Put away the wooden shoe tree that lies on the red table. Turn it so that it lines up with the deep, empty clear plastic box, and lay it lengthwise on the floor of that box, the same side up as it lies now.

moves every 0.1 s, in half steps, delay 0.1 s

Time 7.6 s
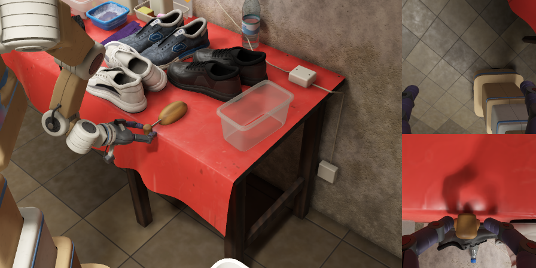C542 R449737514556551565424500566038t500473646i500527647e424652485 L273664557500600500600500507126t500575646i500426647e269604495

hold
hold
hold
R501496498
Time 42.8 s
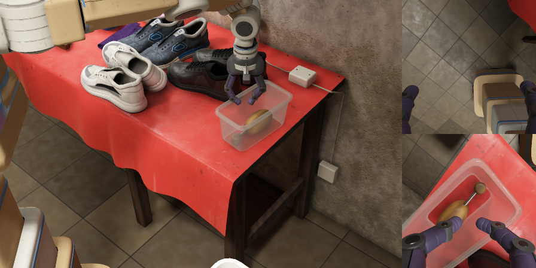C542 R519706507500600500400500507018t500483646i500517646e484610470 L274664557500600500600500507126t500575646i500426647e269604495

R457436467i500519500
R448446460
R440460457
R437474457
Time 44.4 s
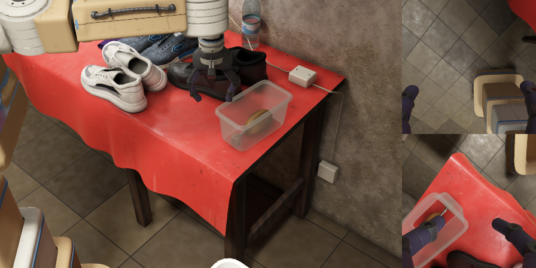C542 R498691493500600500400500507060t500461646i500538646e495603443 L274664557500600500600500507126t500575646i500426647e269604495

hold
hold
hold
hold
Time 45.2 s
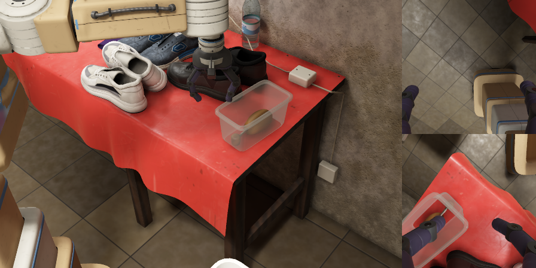C542 R498691493500600500400500507060t500461646i500538646e495603443 L274664557500600500600500507126t500575646i500426647e269604495

done
